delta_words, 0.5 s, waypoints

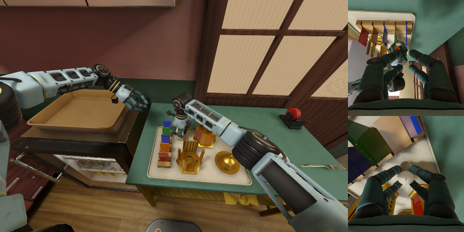R 37 526 405, 0 100 0, 56 0 83, 17, tips 19 -17 131, 19 17 132, -19 15 132, -19 -16 132. L -158 375 459, 69 72 -3, 4 0 100, 12, tips 19 14 131, 19 -14 131, -19 -14 131, -19 14 131. Base. Camera 1410, 0 70 72, 100 0 0

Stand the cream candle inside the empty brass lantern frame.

R left 1 up 15 away 1 cw 1 close 17t500513495i500479491m500481491r500520491 L right 0 open 1t500500500i500500500m500500500r500500500
